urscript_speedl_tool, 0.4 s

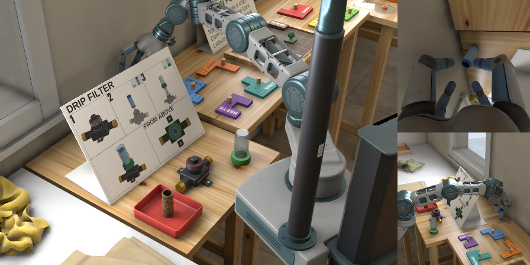R -215 977 1610, -57 82 -6, 11 0 -99, 63, tips 0 -41 158, 40 0 157, 0 41 157, -41 0 157. Base. Camera 1099, 0 61 80, 100 0 0

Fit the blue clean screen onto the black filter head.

speedl(in_tool([0.026, -0.005, 0.074, 0.00, 0.00, 0.00]), a=5)
rq_move(155)
set_thumb([0.000, 0.000, 0.000])
set_index([0.000, 0.000, 0.000])
set_middle([0.000, 0.000, 0.000])
set_ring([0.000, 0.000, 0.000])
set_base([0.000, 0.000, 0.000])
